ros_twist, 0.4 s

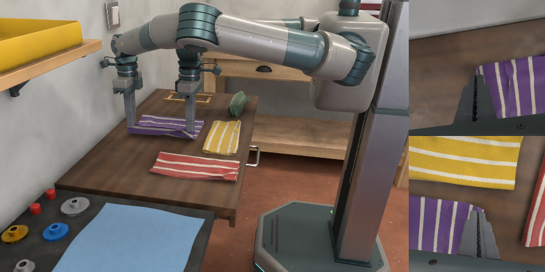R 526 236 864, 0 3 -100, 1 100 3, 2. L 736 234 863, 0 3 -100, -1 -100 -3, 3. Base. Camera 279 1210 1333, 18 -88 -45, -98 -20 1

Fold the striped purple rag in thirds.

right_twist: {linear: {x: -0.002, y: -0.065, z: 0.056}, angular: {x: 0.09, y: 0.00, z: 0.00}}
right_gripper: {position: 0.000}
left_twist: {linear: {x: -0.002, y: -0.062, z: 0.052}, angular: {x: 0.07, y: -0.02, z: 0.00}}
left_gripper: {position: 0.004}
cmd_vel: {linear: {x: 0.000, y: 0.000}, angular: {z: 0.000}}
